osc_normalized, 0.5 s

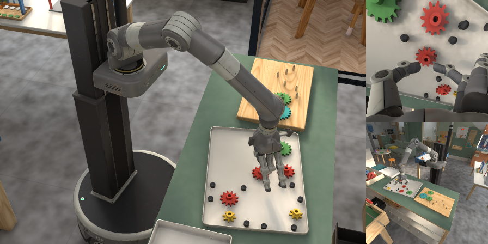R 678 -70 57, 2 -2 -100, 67 -74 3, 27, tips 0 -26 158, 30 122 159, 0 24 160, -30 122 159. Base. Camera 950 -1252 1350, -34 66 -67, 89 46 0

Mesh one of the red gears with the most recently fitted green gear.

[-0.001, -0.001, -0.021, -0.006, 0.001, -0.003, 0.64, 0.000, 0.000, 0.000, 0.000, 0.000, 0.000, 0.000, 0.000, 0.000, 0.000, 0.000, 0.000, 0.000, 0.000, 0.000]
